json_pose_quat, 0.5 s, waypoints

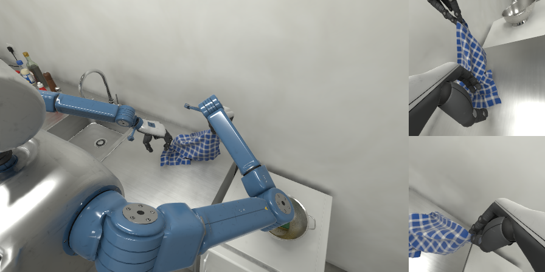R 774 -138 332, 1 0 -100, 100 0 1, 0, tips 19 54 176, 34 68 177, 8 72 177, -15 61 80, -31 59 72. L 637 136 179, 0 0 -100, -69 72 0, 59, tips 22 -25 177, 33 -105 179, 9 -107 178, -14 -58 94, -31 -55 85. Camera -10 -437 1149, 63 29 -72, 45 -89 3
{"right": {"position": [0.774, -0.138, 0.332], "rotation": [0.002, 0.706, 0.708, 0.004], "gripper": 0.000, "thumb": [0.019, 0.054, 0.176], "index": [0.034, 0.068, 0.177], "middle": [0.008, 0.072, 0.177], "ring": [-0.015, 0.061, 0.080], "little": [-0.031, 0.059, 0.072]}, "left": {"position": [0.637, 0.136, 0.179], "rotation": [0.001, 0.375, -0.927, 0.001], "gripper": 0.059, "thumb": [0.022, -0.025, 0.177], "index": [0.033, -0.105, 0.179], "middle": [0.009, -0.107, 0.178], "ring": [-0.014, -0.058, 0.094], "little": [-0.031, -0.055, 0.085]}}

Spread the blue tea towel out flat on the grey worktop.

{"right": {"position": [0.773, -0.138, 0.332], "thumb": [0.025, 0.087, 0.163], "index": [0.028, 0.054, 0.171], "middle": [0.007, 0.059, 0.169], "little": [-0.030, 0.059, 0.072]}, "left": {"position": [0.646, 0.113, 0.152], "rotation": [0.003, 0.344, -0.939, 0.002], "gripper": 0.062, "thumb": [0.022, -0.024, 0.177], "index": [0.034, -0.108, 0.178], "middle": [0.008, -0.108, 0.178], "ring": [-0.014, -0.058, 0.093], "little": [-0.030, -0.055, 0.085]}}
